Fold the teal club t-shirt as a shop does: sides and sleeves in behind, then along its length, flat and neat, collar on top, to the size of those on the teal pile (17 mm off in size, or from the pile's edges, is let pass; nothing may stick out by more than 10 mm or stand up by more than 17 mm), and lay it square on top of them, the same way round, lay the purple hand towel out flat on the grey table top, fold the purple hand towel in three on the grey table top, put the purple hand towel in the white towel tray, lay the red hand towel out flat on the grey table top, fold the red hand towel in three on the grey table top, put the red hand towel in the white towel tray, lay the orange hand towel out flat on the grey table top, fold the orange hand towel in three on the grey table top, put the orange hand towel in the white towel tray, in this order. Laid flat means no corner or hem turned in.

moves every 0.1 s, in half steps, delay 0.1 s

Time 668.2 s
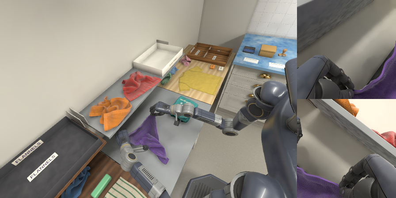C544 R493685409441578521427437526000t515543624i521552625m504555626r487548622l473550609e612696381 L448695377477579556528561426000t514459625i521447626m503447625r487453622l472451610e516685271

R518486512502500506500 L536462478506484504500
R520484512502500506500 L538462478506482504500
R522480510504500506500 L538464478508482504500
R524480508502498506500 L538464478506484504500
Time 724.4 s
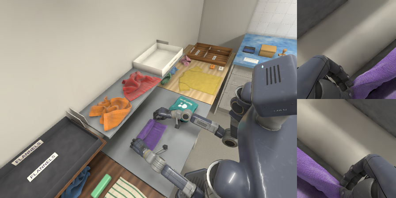C544 R497717422442579520425439525000t516542622i521557626m504555624r487551622l472553610e613710371 L464717372459579546552561441000t516458622i521443625m505443624r488446622l472445609e555710284

L504500498r500501500
hold
hold
R502498498
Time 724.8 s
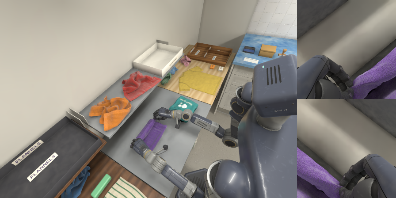C544 R497717422442579520425439525000t516542622i521557626m504555624r487551622l472553610e613710371 L464717372459579546552561441000t516458622i521443625m505443624r488447622l472445609e555710284

hold
R510504494 L510504494
R522514486 L522512484
R530520482 L528518478
R530522482 L528522478
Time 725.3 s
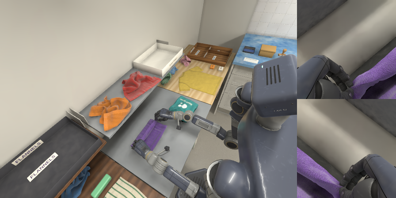C544 R501719420442579519425439525000t516542622i521557626m504555624r487551622l472553610e615709365 L467719369459579546552561441000t516458622i521443625m505443624r488447622l472445609e562709284

R526522482 L526522482
R522522486 L522522486
R520522488 L518522488
R518522488 L516522488
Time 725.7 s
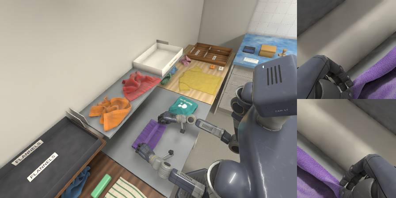C544 R506724417442579520425439525000t516542622i521557626m504555624r487551622l472553610e619707358 L472724366459579546552561441000t516458622i521443625m505443624r488447622l472445609e569707284

R516520490 L516520490
R512520492 L514522492
R508516494 L508516494
L504508496
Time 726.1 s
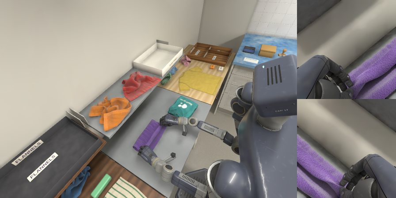C544 R508729415442579520425439525000t516542622i521557626m504555624r487551622l472553610e621706356 L475729364459579546552561441000t516458622i521443625m505443624r488447622l472445609e572706283

hold
hold
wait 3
R500500500 L500498500
hold
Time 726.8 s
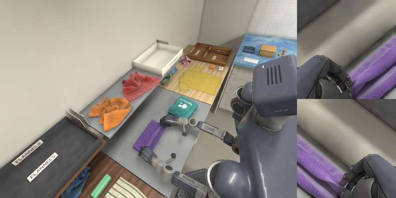C544 R508729415442579520425439525000t516542622i521557626m504555624r487551622l472553610e621706356 L475729364459579546552561441000t516458622i521443625m505443624r488447622l472445609e572706283

hold
hold
R502498498500500498500t500507498m500499500 L502498498500500498500t500496499i500506498
R504498498t499500500i500497499m500502501r500505500l500505500 L502498498498500498500t500497499i500505498m500501500
R506498498498500496500t499492502i500503500m500506501r500508500l500507500 L504500498496500498500t499500500i500503499m500499500r500497500l500498500
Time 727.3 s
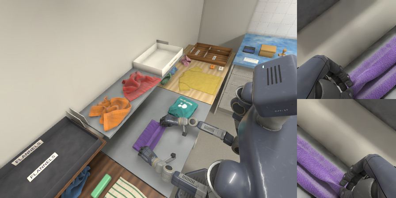C544 R508729415442579519425439525000t516542623i521557626m504555624r487551622l472553610e621706356 L475729364460579545553561441000t516458622i521443625m505444624r488447622l472445609e572706283

R506500496498500494500t499491502i500504500r500508500l500507500 L506500496496500496500t499506502i500498500m499496501r500493500l500493500
R508500494498500494500t500487501i500509500m500508500r500509500l500509500 L510498494496500496500t499512502i500493500m499492501r500492499l500492500
R510498492498500494500t500494500i500504500m500503500r500505500l500506500 L512498494494500494500t499510502i500494501m500495501r500492500l500492500
R512496490496500492500t500494500i500506500m500506500r500507500l500507500 L514498492494500494500t500510501i500492500m500493500r500491500l500491500e514496514
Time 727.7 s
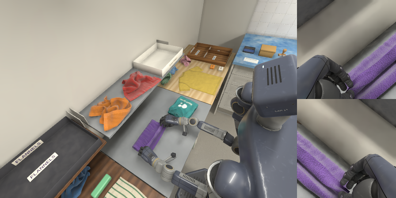C544 R509729414446582518422443526017t515531624i521563625m504563625r487562622l472564610e620706354 L476729364462582543554557439013t515466624i521439625m504438625r488440621l472438609e574706284

R514498490496500492500i500503500e494496482 L514498490494500494500t500505500i500497500m500497500r500494501l500495500
R516498488498500492500t500495500i500505500m500505500r500506500l500506500 L516498490492500494500t500506500i500495500m500495500r500494500l500494500
R518498488498500490500 L518498488492500494500t500503500
R518498488496500490500t500495500i500505500m500504500r500505500l500505500 L518496488492500494500t500505500i500494500m500495500r500495500l500494500
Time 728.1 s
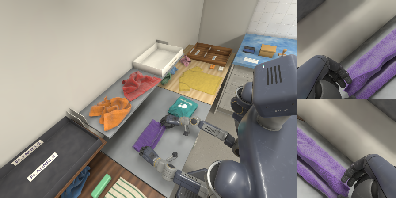C544 R513729412451586516419449527027t515526624i521568625m504568625r487569622l472570610e620705350 L479729362466586538557551436026t515474624i521433625m504433625r488432622l472430609e577705286

R518498488496500490500m500504500 L518498490492500492500i500496500l500497500
R518496486496498488500t500495500i500505500m500505500r500505500l500505500 L518496488492500492500t500505500i500495500m500495500r500495500l500495500
R518494488496500488500 L518494486492500492500t500504500
R518494488496500488500t500495500i500504500m500505500r500504500l500505500 L520494488490500492500t500505500i500495500m500495500r500495500l500495500
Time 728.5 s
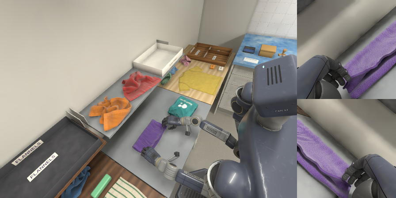C544 R517729409459590514414457528037t515521624i521573625m504573625r487574622l472576610e620704348 L483728359471590533560544433037t515479624i521427625m504427625r488427622l472425609e580704287

R518492486496500488500i500503500r500503500 L520492488490500492500i500497500
R518486486496500488500t500494500i500506500m500506500r500506500l500506500 L520488488490500492500t500506500i500494500m500494500r500494500l501495500
R518480488496500486500t500496500i500503500m500503500r500503500l500503499 L518480488490500490500t500504500i500497500m500497500r500497500
R518472488496500486500t500493500i500507500m500506500r500507500l500506499 L518470488488500490500t500507500i500493500m500493500r500493500l500493500
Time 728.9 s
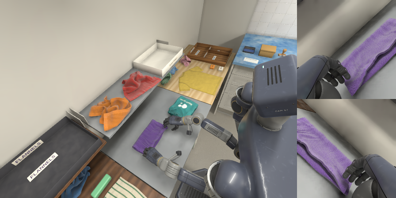C544 R521727406467594511411466530048t515516624i521579625m504579625r487579622l472582610e619704348 L488727356477594526562534430048t515484624i521421625m504421625r488421622l473419609e581703288

R518468488496500486500m500505500 L516466490488500490500
R512478492496500490500 L510478492t500504500l500497500
hold
hold
